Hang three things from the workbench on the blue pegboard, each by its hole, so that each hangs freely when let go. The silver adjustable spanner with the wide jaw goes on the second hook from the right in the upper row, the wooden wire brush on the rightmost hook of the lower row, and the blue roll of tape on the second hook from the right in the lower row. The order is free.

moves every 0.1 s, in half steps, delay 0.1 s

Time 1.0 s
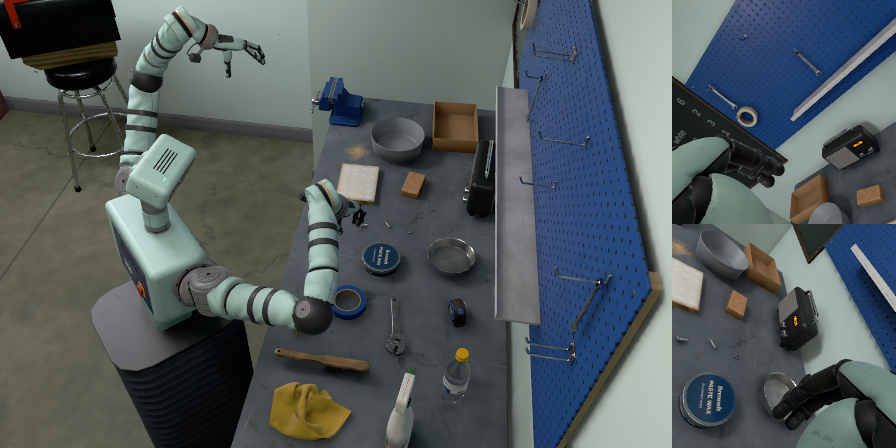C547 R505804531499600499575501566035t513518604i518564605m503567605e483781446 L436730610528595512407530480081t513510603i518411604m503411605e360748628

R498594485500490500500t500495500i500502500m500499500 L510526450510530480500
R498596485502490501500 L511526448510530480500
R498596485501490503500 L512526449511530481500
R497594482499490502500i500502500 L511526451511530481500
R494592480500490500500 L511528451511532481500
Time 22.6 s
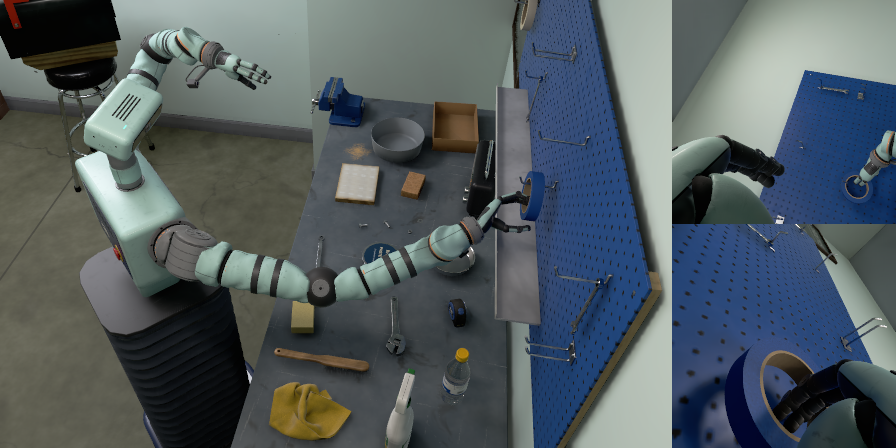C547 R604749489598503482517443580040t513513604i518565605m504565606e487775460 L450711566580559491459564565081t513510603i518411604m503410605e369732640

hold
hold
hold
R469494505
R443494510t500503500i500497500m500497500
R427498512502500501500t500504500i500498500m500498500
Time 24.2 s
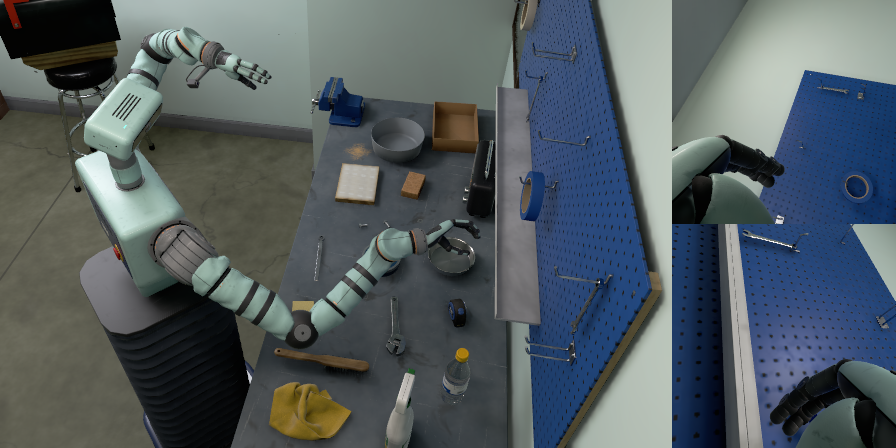C547 R577783498587541473549435558032t512517605i518562606m504563605e474805452 L450711566580559491459564565081t513510603i518411604m503410605e369732640

R469580509520514529500
R467580508519514530500e479536527
R467578508517514529500
R465576507518514528500
R463576508518514528500
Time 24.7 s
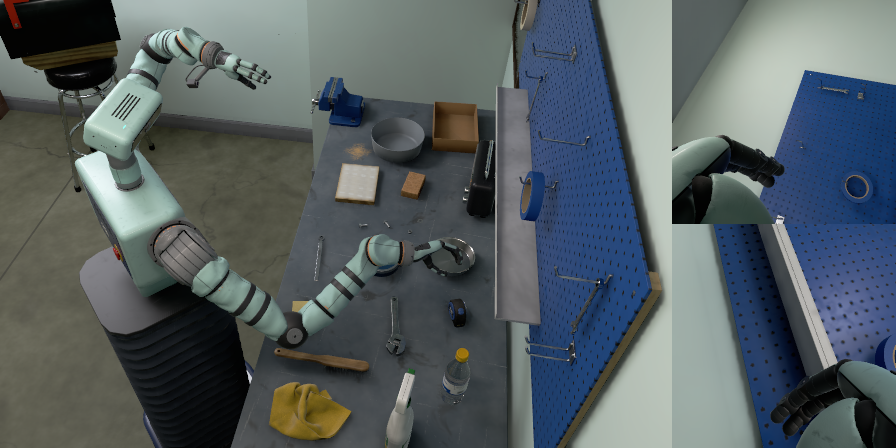C547 R569805499570565472570442541033t512517604i518562606m504563605e467817460 L450711566580559491459564565081t513510603i518411604m503410605e369732640

R461574507517514529500
R462576505517514529500
R462574505517514529500
R459574506517514529500
R457572505517514529500e475520522
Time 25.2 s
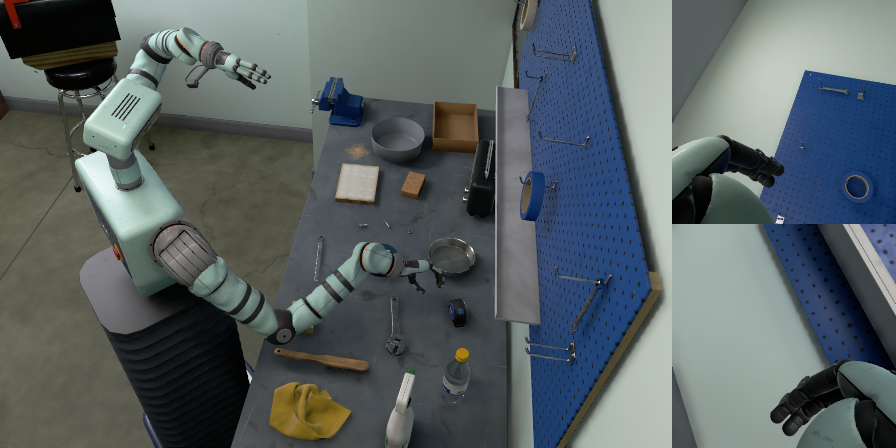C547 R558830501544587479589460520033t512517604i518562606m504563605e459826468 L450711566580559491459564565081t513510603i518411604m503410605e369732640

R457572505517514529500
R457572505518514528500
R456570504518514528500
R457564505516512528500
R462560505515512525500
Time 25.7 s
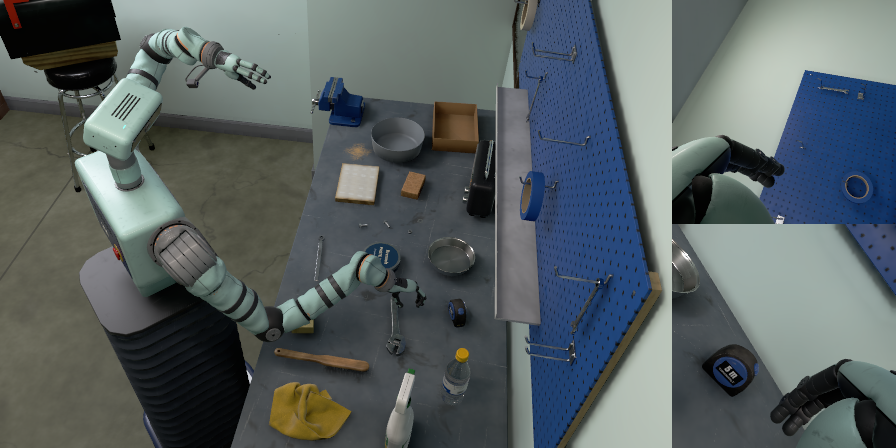C547 R546852503516598491599484502033t512517604i518562606m504563605e451831474 L450711566580559491459564565081t513510603i518411604m503410605e369732640

R471556501512510519500
R481552500507506511500
R490542501
R496530500
R497514498500500500500
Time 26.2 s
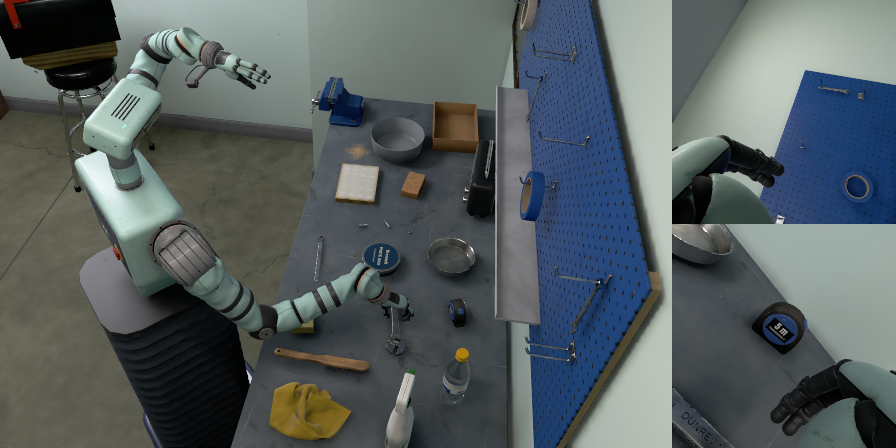C547 R539867504501600500600499494033t512517604i518562606m504563605e447833477 L450711566580559491459565565081t513510603i518411604m503410605e369732640

hold
hold
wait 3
R501498498
hold
hold
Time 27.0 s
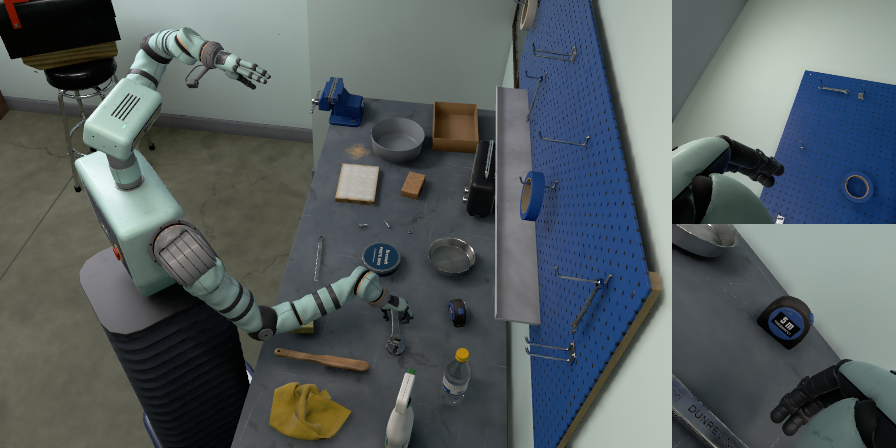C547 R539870504501600500600499494033t512517604i518562606m504563605e447833476 L450711566580559491459565565081t513510603i518411604m503410605e369732640

hold
R498514499
R498534499
R498536499
R498532499
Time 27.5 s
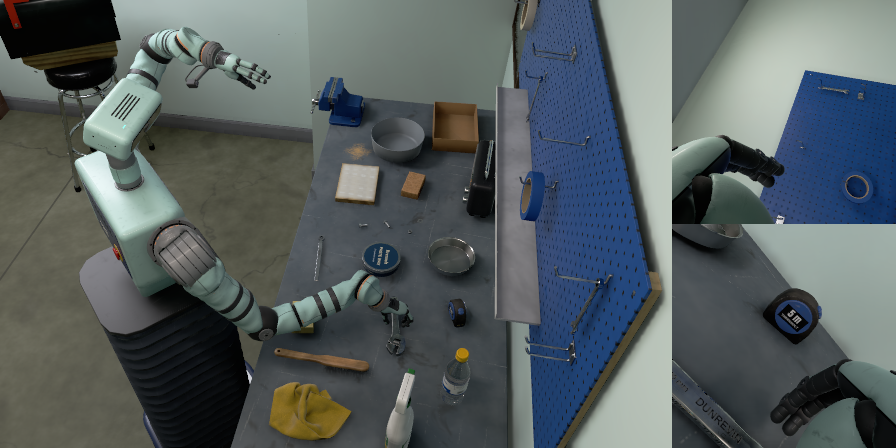C547 R539875504501600499600499494033t512517604i518562606m504563605e447833476 L450711566580559491459565565081t513510603i518411604m503410605e369732640

R498524499
R497514501
R497510501
R498510499
R498504499
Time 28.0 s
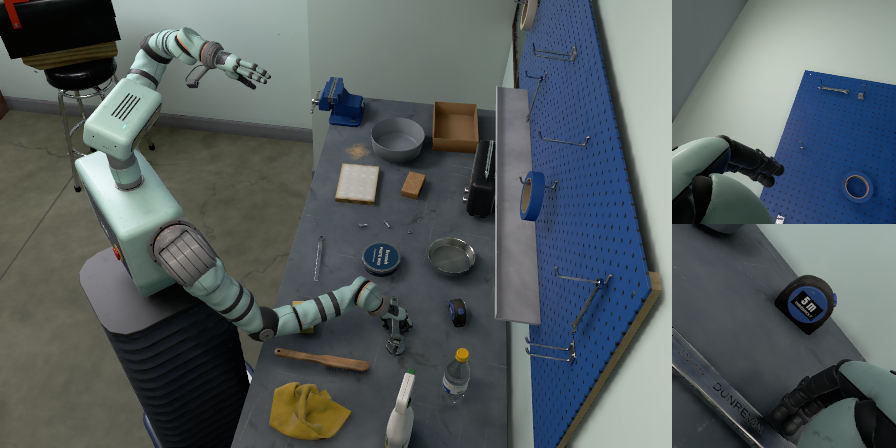C547 R539881504501600500600499494033t512517604i518562606m504563605e447833476 L450711566580559491459565565081t513510603i518411604m503410605e369732640

hold
hold
Rt500503500i500496500m500497500
R498498499t500505500i500494500m500495500
Rm500495500
Rt500504500i500493500m500495500
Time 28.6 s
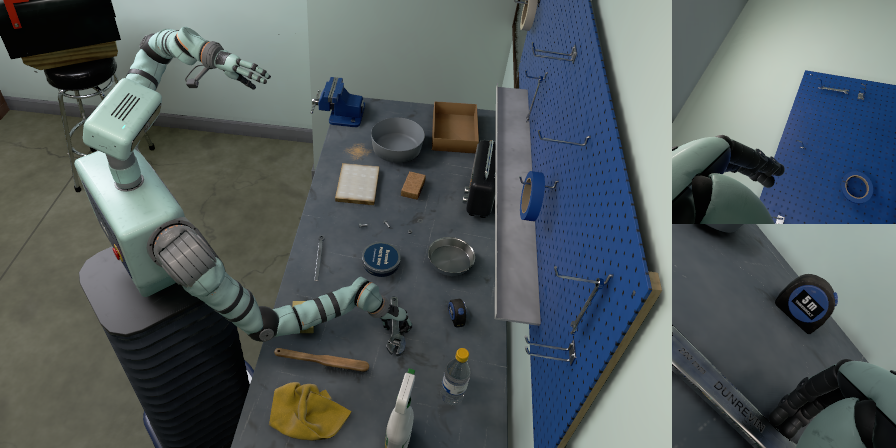C547 R539881504501600500600499494027t513519604i518559606m504559605e447833475 L450711566580559491459565565081t513510603i518411604m503410605e369732640

Rt500504500i500493500m500499500
Rt500504500i500493499
R496498500t500504500i500492499
Rt500499500i500496499m500499499
Rt501506498i500493498m500496499
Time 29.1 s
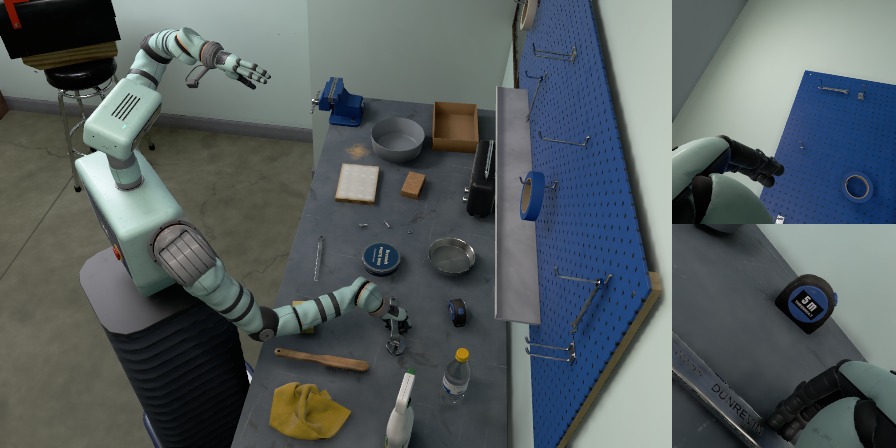C547 R539881504501600500600499494019t513523605i518554606m504558606e447833475 L450711566580559491459565565081t513510603i518411604m503410605e369732640

Rt501514496i499489496m500494498
Rt502519493i499486495m500493498
hold
Rt502518494
hold
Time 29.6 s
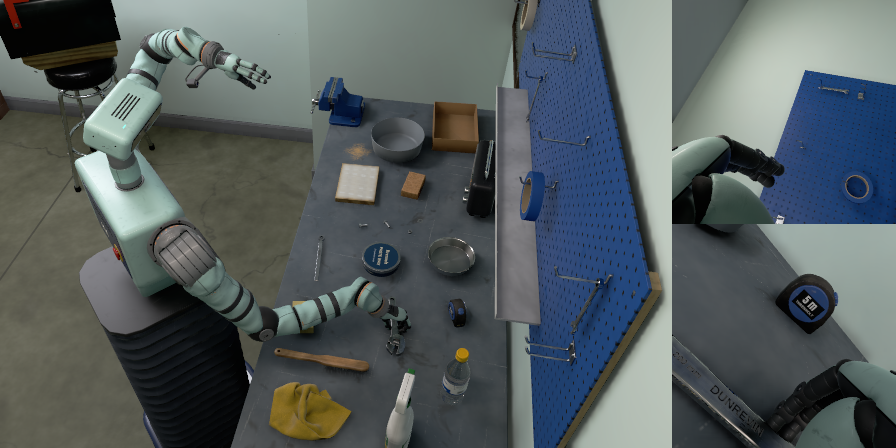C547 R539881504501600500600499494016t513525604i518552606m504555605e447833475 L450711566580559491459565565081t513510603i518411604m503410605e369732640

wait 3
R498496499
R498490499
R498480499e503498495
R498466499
R498458499
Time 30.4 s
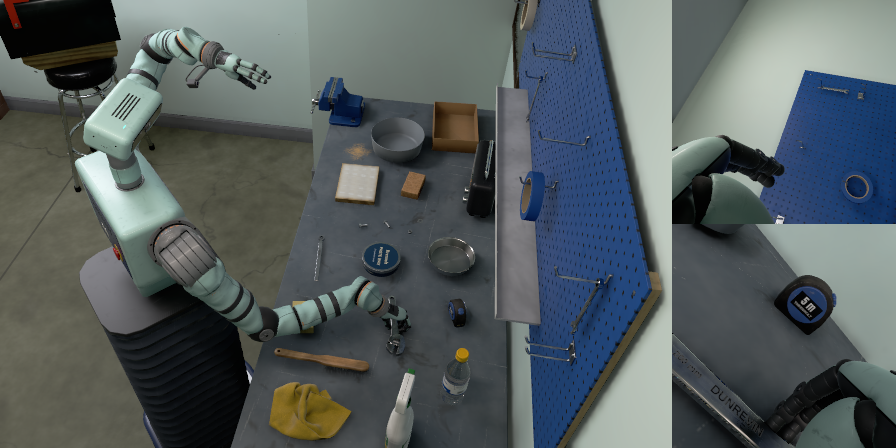C547 R539880504501600500600499494016t513524604i518552605m504555605e447833475 L450711566580559491459565565081t513510603i518411604m503410605e369732640

R497456501
R497462501
R497476501
hold
hold
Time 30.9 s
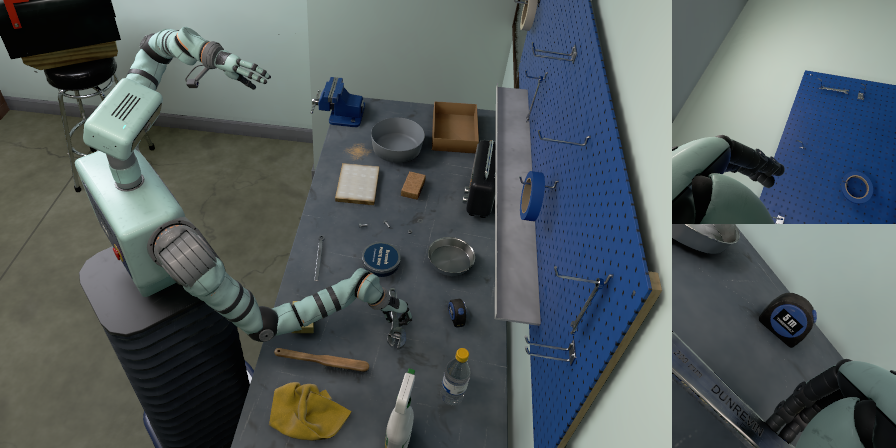C547 R539871504501600500600499494016t513524604i518552605m504555605e447833475 L450711566580559491459565565081t513510603i518411604m503410605e369732640

hold
R499468497
R502438497501502498500
R511418493501506494500
R523406488500510488500
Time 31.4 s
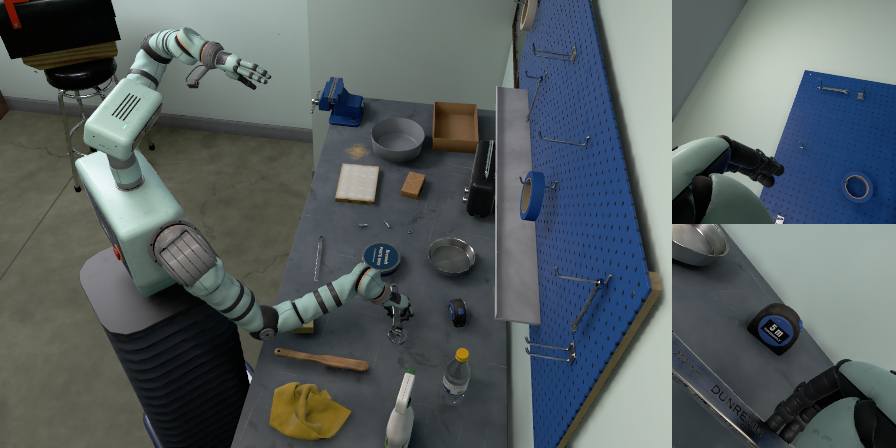C547 R540863503502600500600498493016t513524604i518552605m504555605e448833476 L450711566580559491459564565081t513510603i518411604m503410605e369732640

R527402486501512487500
R529404483501514487500
R529404483501514487500e534478509
R527400483502514485500
R525400482502514485500
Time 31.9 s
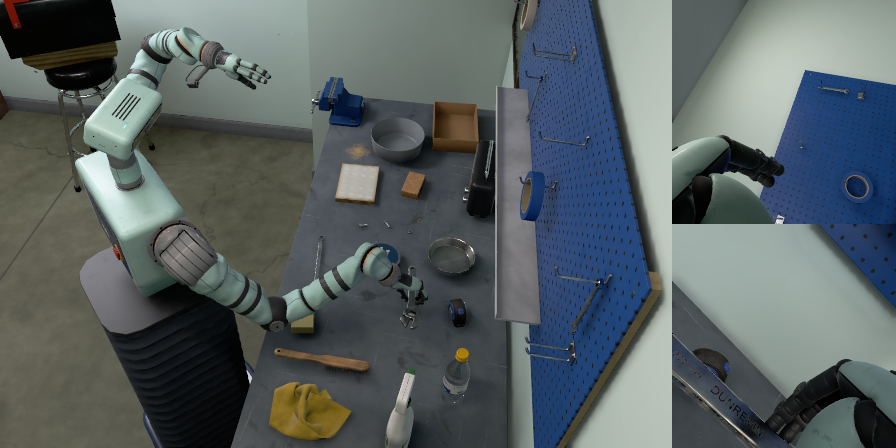C547 R549838499514599501597486481016t512524604i518552605m504555605e455829480 L450711566580559491459565565081t513510603i518411604m503410605e369732640

R523400481501514487500
R520402482501514487500
R520400482502514485500
R519398481502514485500e537462508
R517400480502514485500
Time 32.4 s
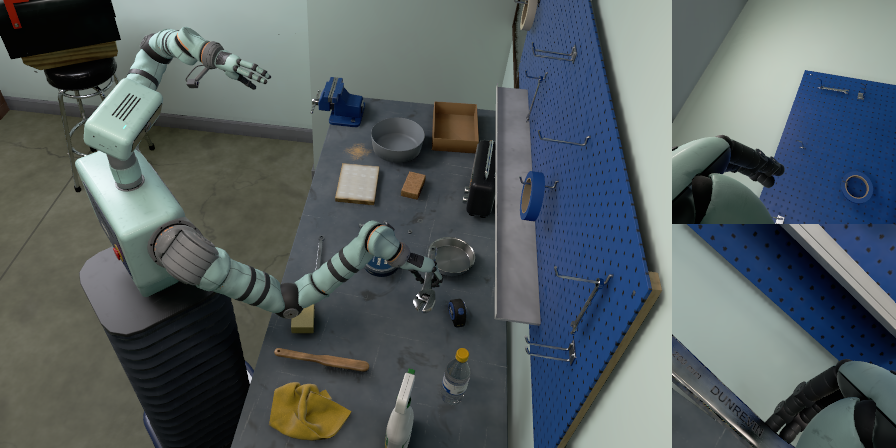C547 R556811494527596500591474468016t512524604i518552605m504555605e464821485 L450711566580559491459564565081t513510603i518411604m503410605e369732640

R514400481502514485500
R512400479504514486500
R511398478504514486500
R508398479501514487500
R505398480501512487500e534448502
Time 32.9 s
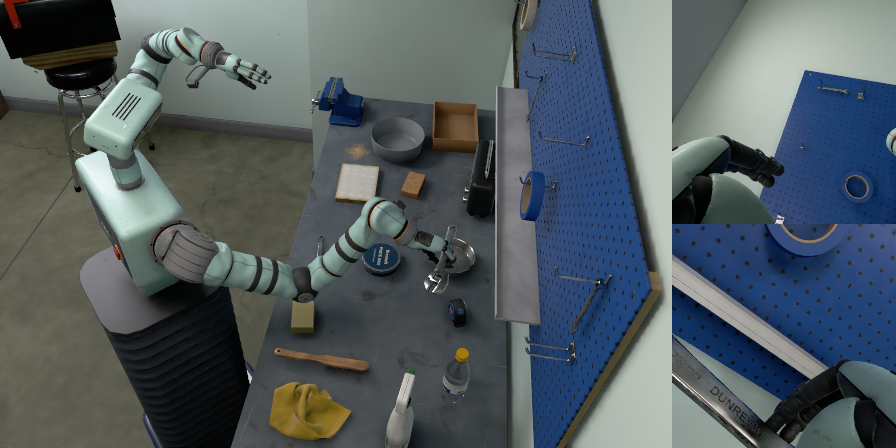C547 R561785488539592499582464455016t512524604i518552605m504555605e474808488 L450711566580559491459564565081t513510603i518411604m503410605e369732640

R506398478504512486500
R505400477504514486500
R502398478504514486500
R499398478502512485500
R497398477502512485500
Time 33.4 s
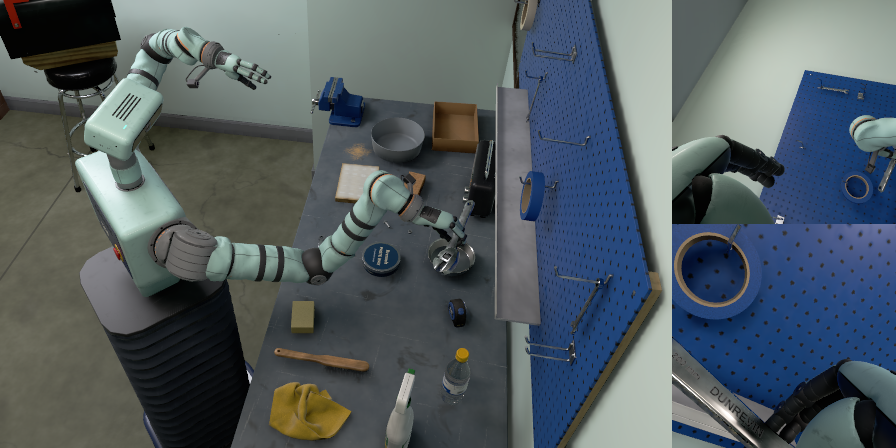C547 R564758482550586497571457445016t512524604i518552605m504555605e483793490 L450711566580559491459564565081t513510603i518411604m503410605e369732640

R496400476505512484500t503518494i499488496m500493497e520438494
R494400475505514484500e518436490
R494398475504514486500
R491398476504512486500
R490400475505510484500
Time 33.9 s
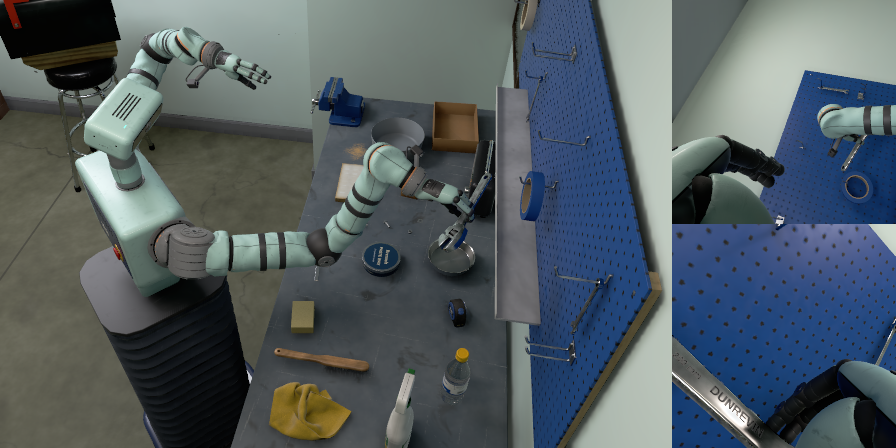C547 R564731475560580493557451435016t513524604i518552606m503555605e488774489 L450711566580559491459564565081t513510603i518411604m503410605e369732640

R488400474505512484500
R485400475505512484500
R483400473505512484500e498428485
R484402472503512483500
R485408470503510483500
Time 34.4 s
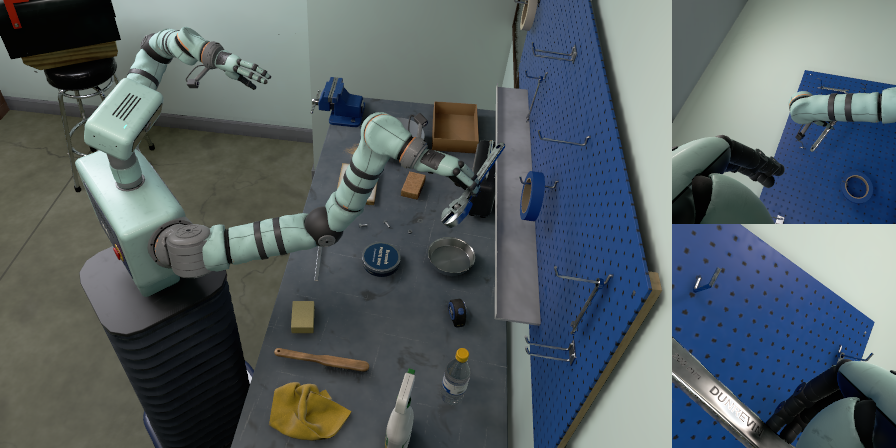C547 R562704468569571489542447426016t513524604i518552606m503555605e489754487 L450711566580559491459564565081t513510603i518411604m503410605e369732640

R491420473504508486500
R502434478505508489500
R522454483
R538474488500502496500
R536490491
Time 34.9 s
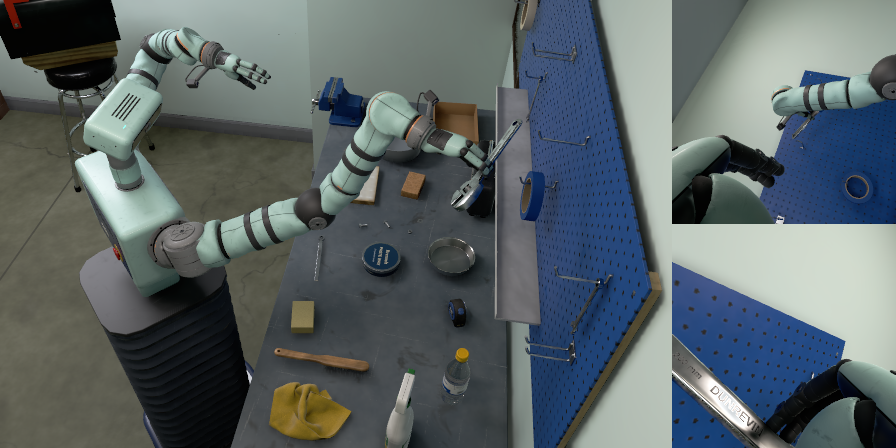C547 R565687461574565486532446422016t513524604i517552606m503555605e485736483 L450711566580559491459564565081t513510603i518411604m503410605e369732640

R527496493
R513496498
hold
R493494503
hold
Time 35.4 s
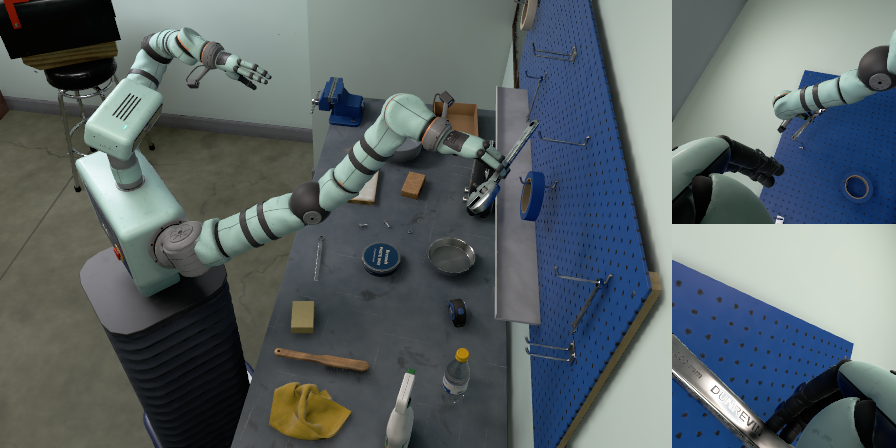C547 R571687459575565486532446422016t513524604i517552606m503555605e482729481 L450711566580559491459564565081t513510603i518411604m503410605e369732640

R495496501
R497498501
R504500500
R511504502
R509506501
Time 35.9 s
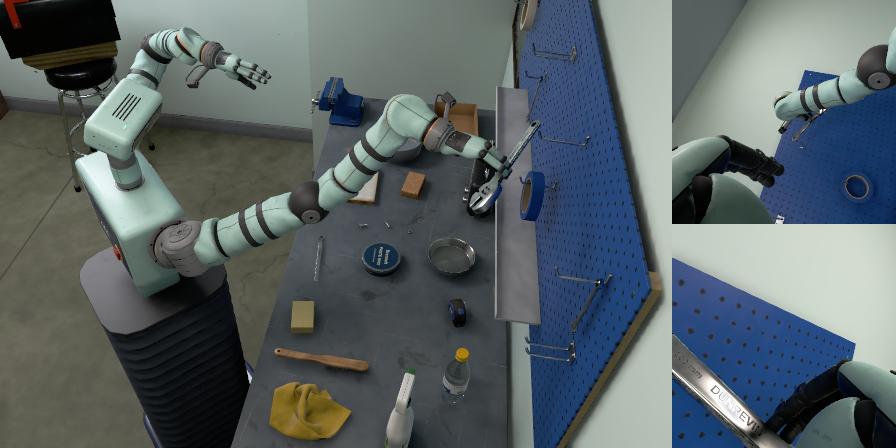C547 R573688460575565486532446422016t513524604i517552606m503555605e482728481 L450711566580559491459564565081t513510603i518411604m503410605e369732640

R504506500
R500504500
R499504502
R500506500
R500506500
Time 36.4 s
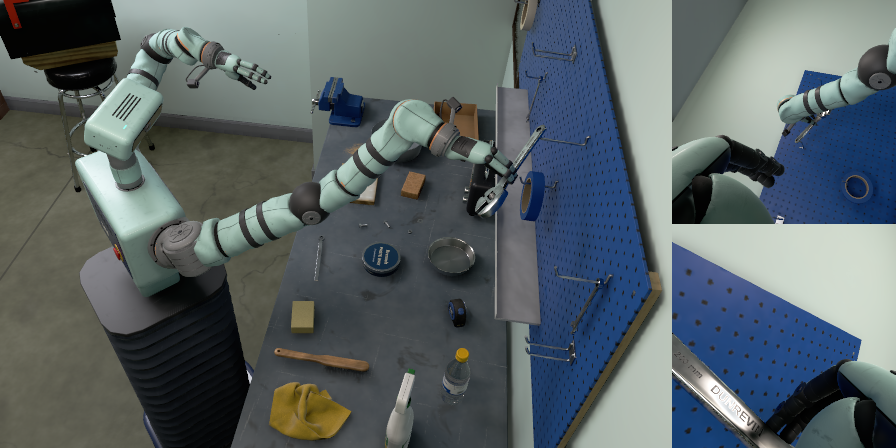C547 R575691459575565486532446422016t513524604i517552606m503555605e482728480 L450711566580559491459564565081t513510603i518411604m503410605e369732640

R500508500
R500508500
hold
hold
R493496500
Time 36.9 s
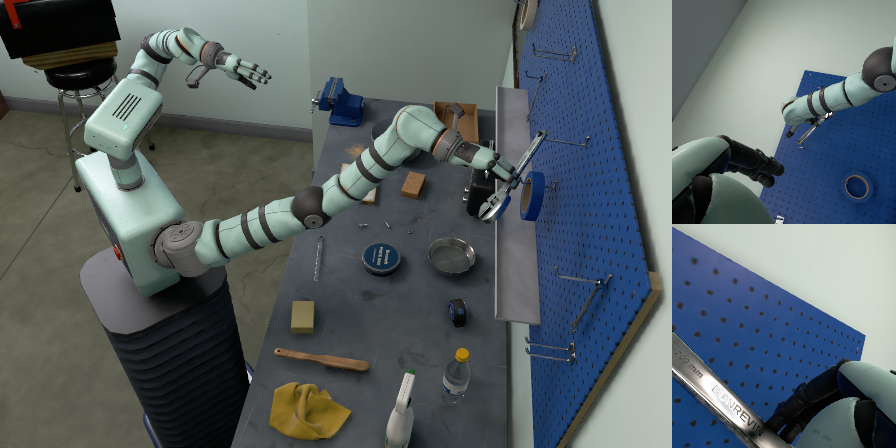C547 R577693459575564486532446422016t513524604i517552606m503555605e483731480 L450711566580559491459564565081t513510603i518411604m503410605e369732640

hold
R495496501501500498500
R497502505506502494500
R498510508511506490500t501518494
R497516512513508487500
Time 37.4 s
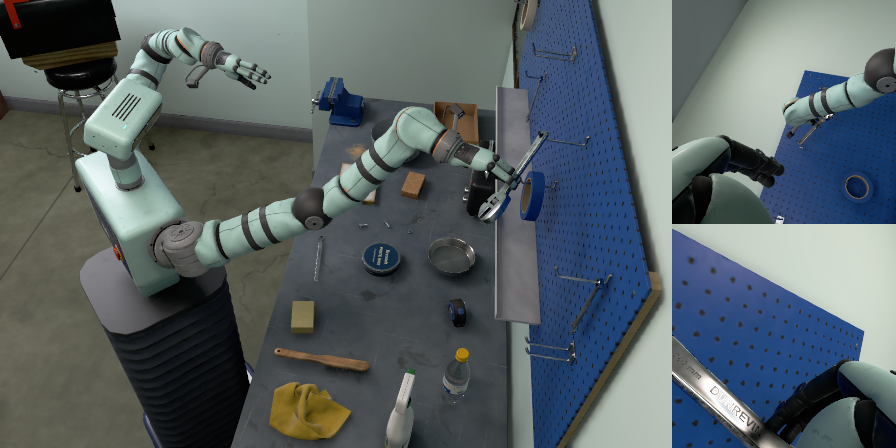C547 R577695460577563487529447420016t513524604i517552606m503555605e484732480 L450711566580559491459564565081t513510603i518411604m503410605e369732640

R501520514517508484500
R503520514518506483500
R506516513519504481500
R509514512520502479500
R512516512520500479500
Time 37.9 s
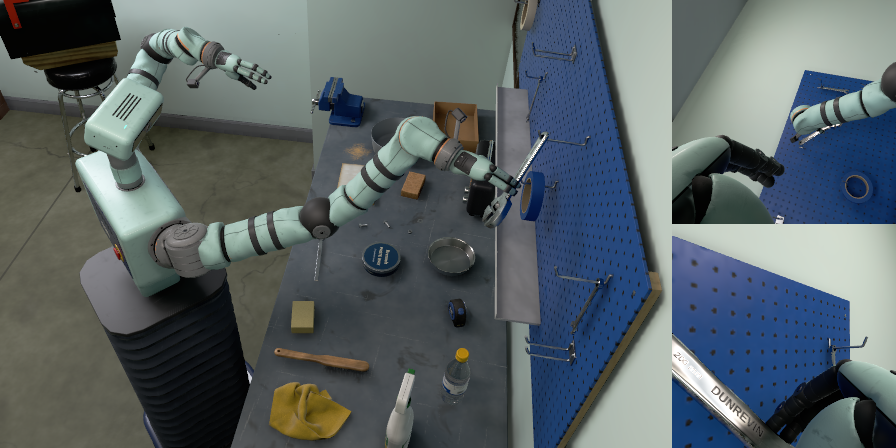C547 R580700463585551492517458411016t512524604i517552606m503555605e487742482 L450711566580559491459564565081t513510603i518411604m503410605e369732640

R513516513518500478500
R513514513518500478500
R515514514520498479500
R517512515521498480500
R517508515523498481500
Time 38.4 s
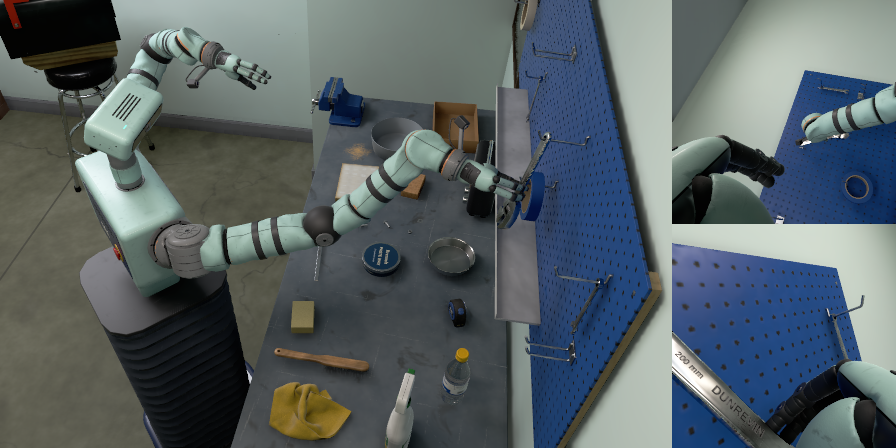C547 R586705467594534501511472404016t512524604i517552606m503555605e488749483 L450711566580559491459564565081t513510603i518411604m503410605e369732640

R518508516523496481500
R517506515520494482500
R517504515519494484500
R513504513518496485500
R510502511514496488500
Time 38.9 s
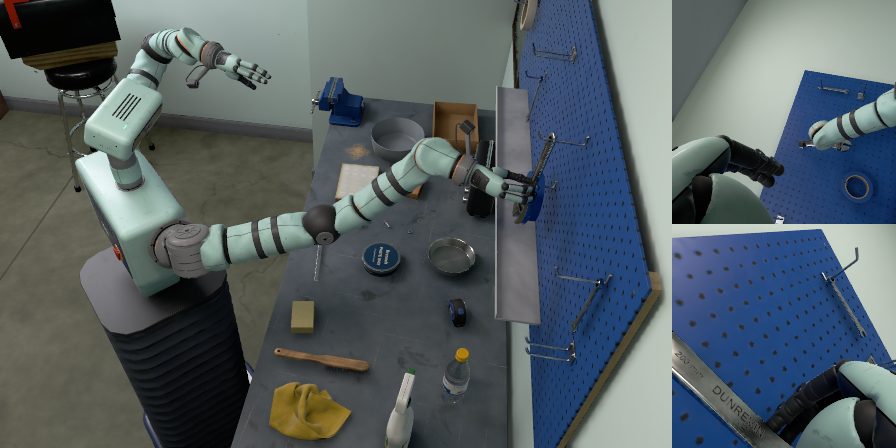C547 R593708471598517510511491401016t512524604i517552606m503555605e488749484 L450711566580559491459564565081t513510603i518411604m503410605e369732640

R506500509510498492500
R503498507509498494500t502514496i500491497m500496498
R498498503t501505499i500497499m500498499
Rt500499500i500501500m500501500
Rt500499500i500501500m500501500
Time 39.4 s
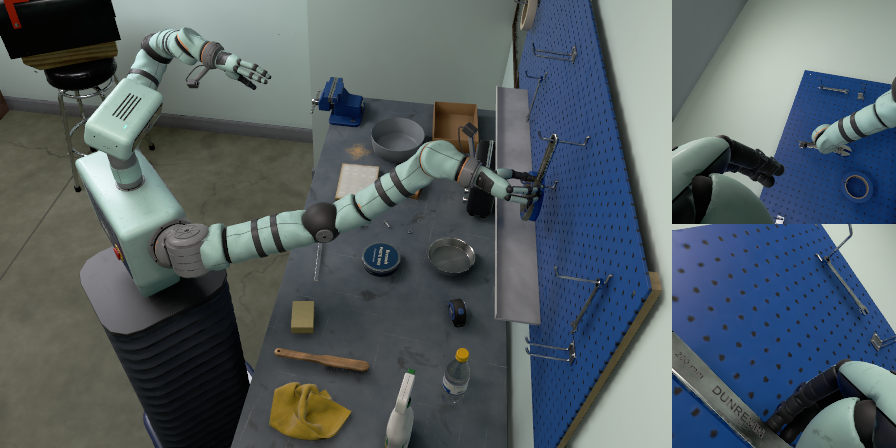C547 R596709473599510513513498401018t512524604i518553606m503555605e488747484 L450711566580559491459564565081t513510603i518411604m503410605e369732640

Rt500498500i500502500m500502500
Rt500498500i500502500m500503500
Rt501495500i500507500m500506500
Rt501494500i500509499m500506500
hold
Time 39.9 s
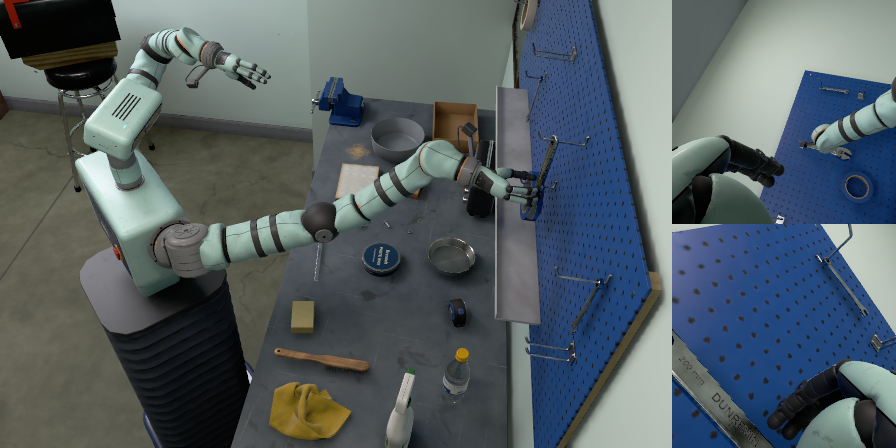C547 R595709473599510513513498401027t512519604i518558606m503560605e488747484 L450711566580559491459564565081t513510603i518411604m503410605e369732640

hold
Ri500501500
hold
hold
hold
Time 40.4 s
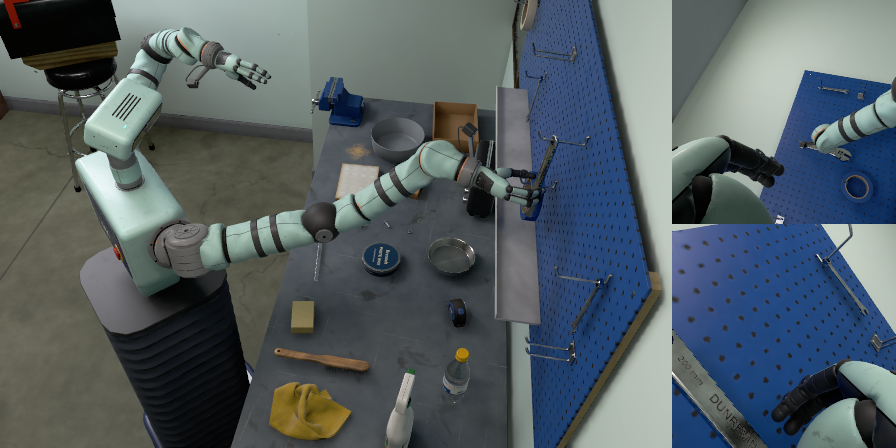C547 R595709473599510513513498401034t512516604i518563605m503563605e488747484 L450711566580559491459564565081t513510603i518411604m503410605e369732640

hold
R493496500
hold
R493498500
hold
hold
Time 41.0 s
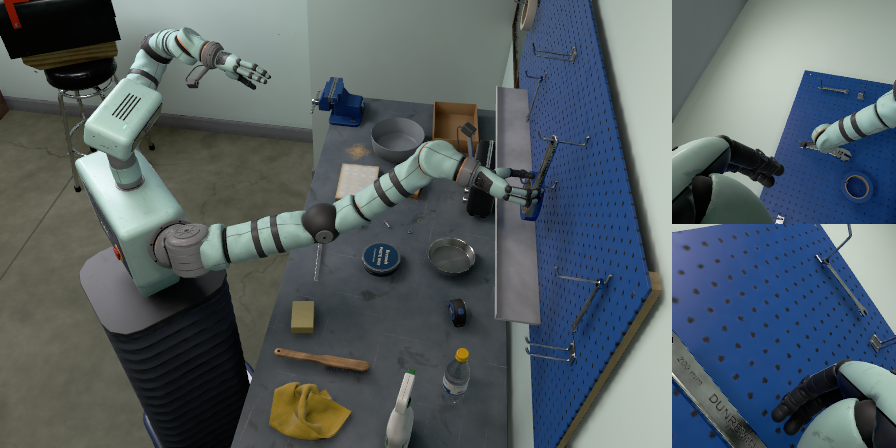C547 R595709473599510513513498401034t512516604i518563605m503563605e488748484 L450711566580559491459564565081t513510603i518411604m503410605e369732640

hold
R469492497
R443490494t501497500i500503500m500503500e509568494
R428494491498498499500t500495500i500505500m500505500e507574497 Le503502499
R425500492495496501500t500495500e502572501
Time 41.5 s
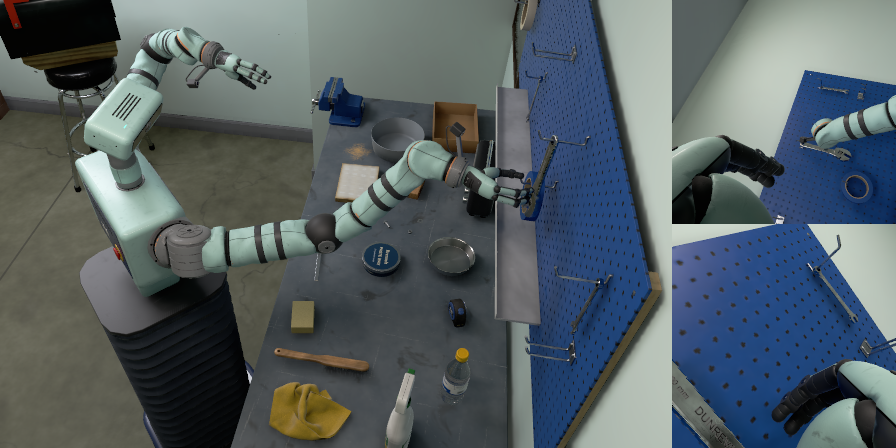C547 R589708472599510513513498401035t512515604i518563605m503564605e489756484 L450711566580559491459564565081t513510603i518411604m503410605e369732640

R438518495490488505500
R455534501483478508500
R466544503479474508500
R472548504478474510500
R475550503478474510500
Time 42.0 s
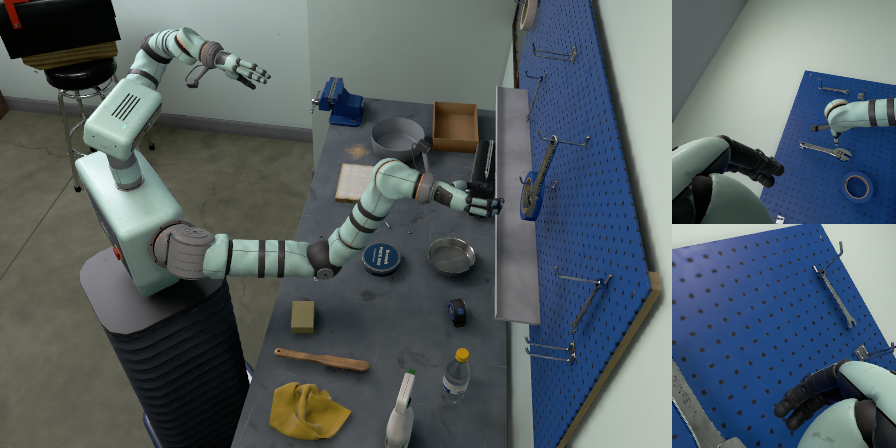C547 R574717472594518528530485406045t512511604i518568605m503568605e489776481 L450711566580559491460565565081t513510603i518411604m503410605e369732640

R475550503478474510500
R472550504478472510500e487548464
R469550505478472510500e484546460
R467552504477472507500
R467552504477472507500
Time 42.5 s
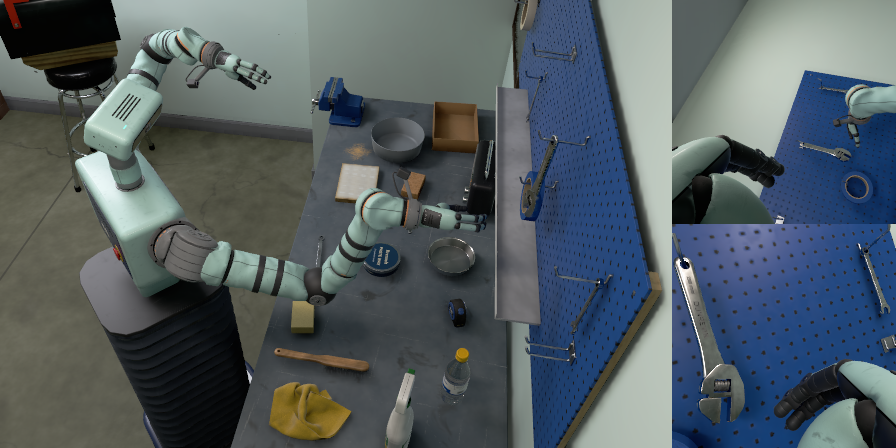C547 R567732474583534544554470421045t512511604i518568605m503568605e485790472 L450711566580559491459564565081t513510603i518411604m503410605e369732640

R467554504477472507500
R469554505478472505500
R469556505478470505500
R467558504477470507500
R466558503478472505500
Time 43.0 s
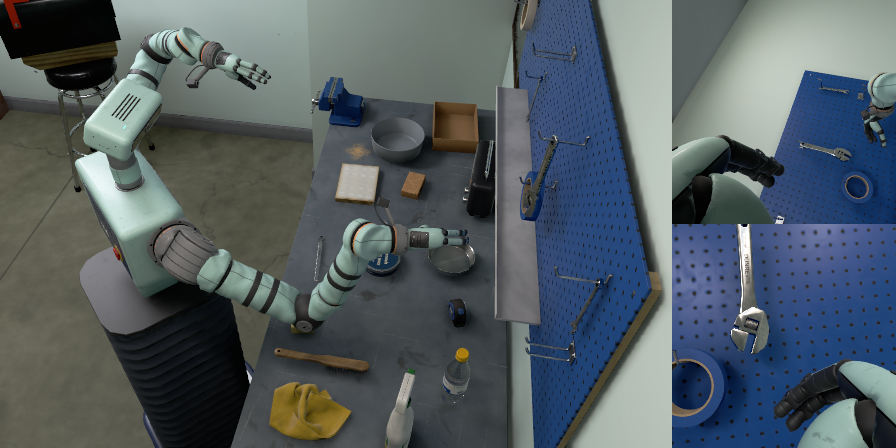C547 R560747475569547555572460443045t512511604i518568605m503568605e478802463 L450711566580559491459564565081t513510603i518411604m503410605e369732640

R463558503479472504500
R463560503476470504500
R463560503476470504500
R462560505479470504500
R462562505479470504500
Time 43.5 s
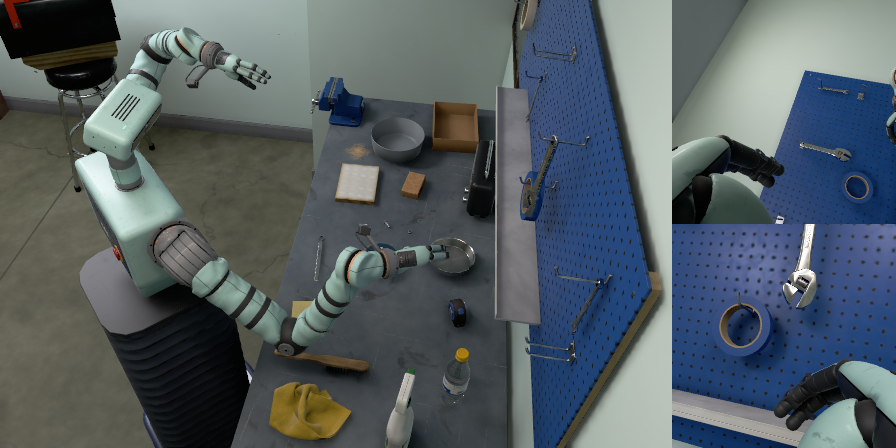C547 R550765476552562559585454474045t512511604i518568605m503568605e469812452 L450711566580559491460564565081t513510603i518411604m503410605e369732640

R462564505477472503500
R463558503480474502500
R476534502487482502500
R490510501
hold
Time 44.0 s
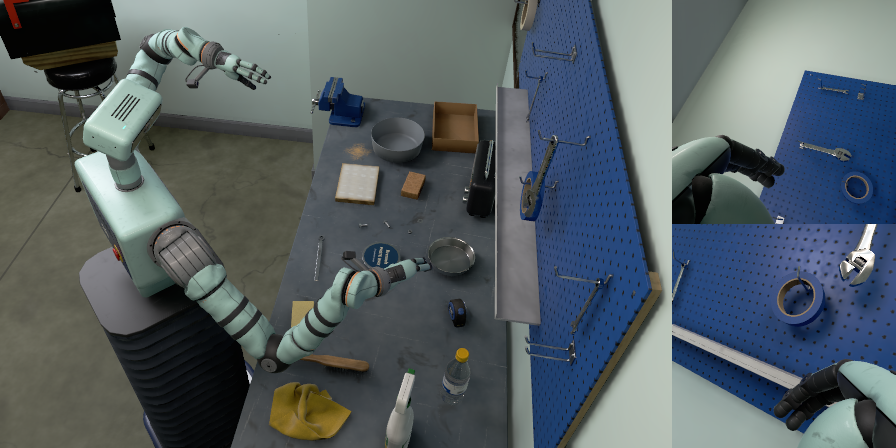C547 R541781477537573557588453503045t512511604i518568605m503568605e459818444 L450711566580559491459564565081t513510603i518411604m503410605e369732640

hold
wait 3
R497496501
hold
hold
R480526502491488499500
